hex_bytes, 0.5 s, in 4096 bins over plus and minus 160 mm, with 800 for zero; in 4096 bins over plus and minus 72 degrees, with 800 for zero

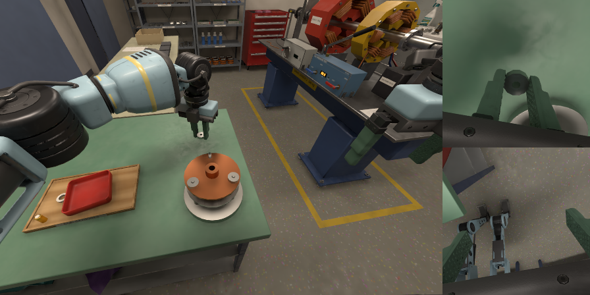R 292 216 196, 0 100 0, 100 0 3, 110. L -68 361 427, 1 100 -1, 95 -1 -32, 26. Base. Camera 448, 0 70 71, 100 0 0

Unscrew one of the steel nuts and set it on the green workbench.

8008008008008008000007FD803AF28087FEA96FFF800800800
